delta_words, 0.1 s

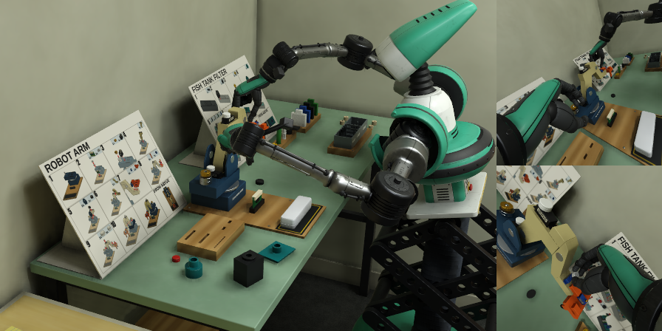R 6 713 1929, -3 100 0, -100 -3 3, 7, tips 15 36 124, 24 58 125, 6 56 125, -10 43 56, -22 42 51. L 5 679 1570, 13 85 51, 41 42 -81, 27, tips 14 -26 125, 24 -68 125, 7 -68 126, -10 -40 66, -22 -39 59. Base. Camera 910, 1 41 91, 100 -2 0

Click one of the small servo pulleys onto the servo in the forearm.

R left 1 down 1 away 1 tipnear 1 close 7t500510496i499495499m500495498r500500500l501499501 L right 0 open 1t500500500m500500500r500499500l500500500
